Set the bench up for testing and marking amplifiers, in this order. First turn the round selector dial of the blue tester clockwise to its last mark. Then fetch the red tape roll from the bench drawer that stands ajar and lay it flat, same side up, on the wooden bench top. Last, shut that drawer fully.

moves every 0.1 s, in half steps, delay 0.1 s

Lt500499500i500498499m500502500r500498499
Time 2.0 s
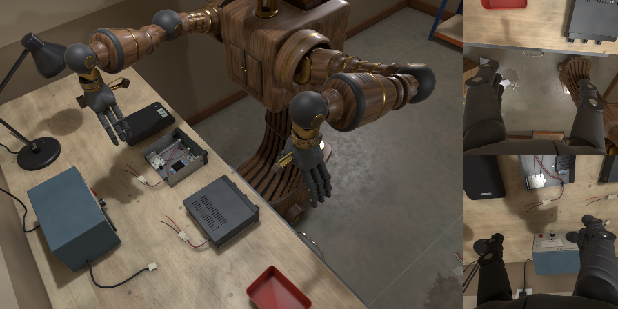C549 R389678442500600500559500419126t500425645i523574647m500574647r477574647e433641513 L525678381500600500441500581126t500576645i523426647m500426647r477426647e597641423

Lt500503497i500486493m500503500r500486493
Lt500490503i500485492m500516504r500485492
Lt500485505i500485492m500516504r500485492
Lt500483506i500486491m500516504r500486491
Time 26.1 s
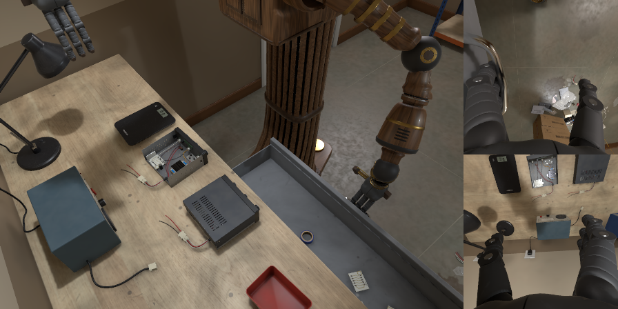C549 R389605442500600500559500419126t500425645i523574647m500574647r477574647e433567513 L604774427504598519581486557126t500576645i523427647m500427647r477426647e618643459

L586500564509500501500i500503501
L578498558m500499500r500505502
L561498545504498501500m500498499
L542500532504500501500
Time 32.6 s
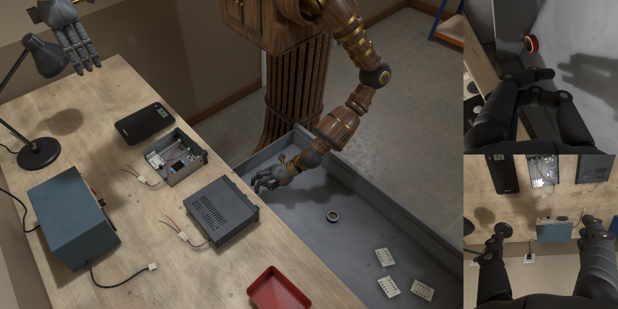C549 R389616442500600500559500419126t500425645i523574647m500574647r477574647e433578513 L501770439423563495563576483000t500473605i523511630m500470647r477496644e600681484

hold
hold
hold
L477506493501504502500
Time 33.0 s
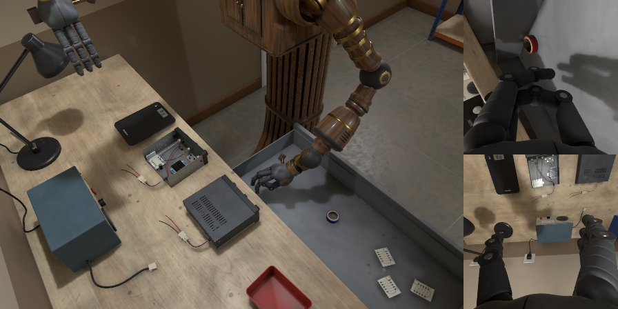C549 R389615442500600500559500419126t500425645i523574647m500574647r477574647e433578513 L501770439423563495563576483000t500473605i523511630m500470647r477496644e600681484

L454512488499506504500
L439520495499504509500
L435524507498502513500
L441520513498502513500
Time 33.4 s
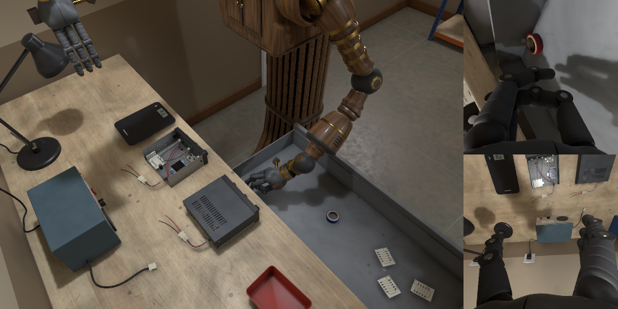C549 R389616442500600500559500419126t500425645i523574647m500574647r477574647e433578513 L492773438420560497559578481000t500473605i523511630m500470647r477496644e592686484

L458512514497500511500
L480506509
L495502504
hold
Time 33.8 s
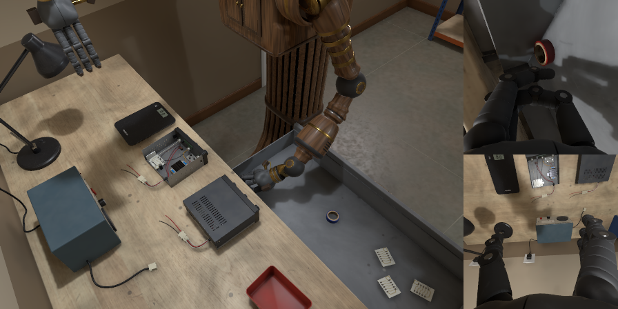C549 R389616442500600500559500419126t500425645i523574647m500574647r477574647e433578513 L483776440415553497553582480000t500473605i523511630m500470647r477496644e582691487

hold
L483502506499500504500
L466504511499500509500
L459502516497500511500
